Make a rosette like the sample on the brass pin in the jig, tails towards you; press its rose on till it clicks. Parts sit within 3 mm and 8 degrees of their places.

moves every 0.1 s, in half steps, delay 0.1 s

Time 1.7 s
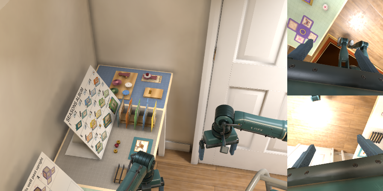C543 R559773452500600501401500483110e631732431 L491799425500600499598500518110e462741355

hold
hold
B503498503
B507496510
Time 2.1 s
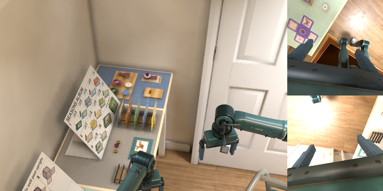C543 R559773452500600501402500483110e631732431 L491799425500600499598500518110e462741355

B513492518
B519489526
B526485533
B531482540
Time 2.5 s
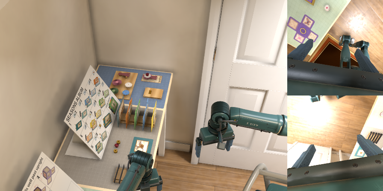C543 R556773457500600501403500477110e629732439 L490798426500600500597500524110e464741355

B536480547
B541478553
B546475559
B550473565
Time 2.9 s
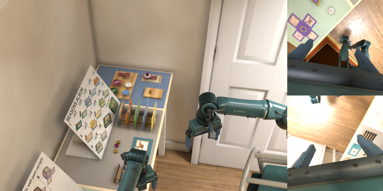C543 R546772469500600501407500463110e622732461 L485799428500600500592500538110e470741354

B553471569
B556470573
B559469577
B562468580
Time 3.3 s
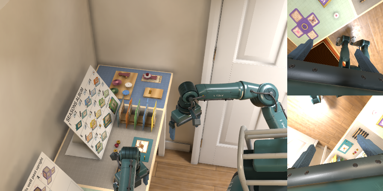C543 R529773484499600500417500444110e606732490 L478798431500600500582500557110e479741355

B564467581
B565467583
B565467583
B565467583
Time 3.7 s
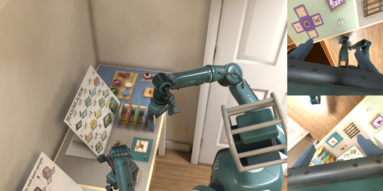C543 R506773496499600500434500425110e579732521 L470798432500600500566500575110e489741359

B564467582
B563468581
B561468579
B558469576
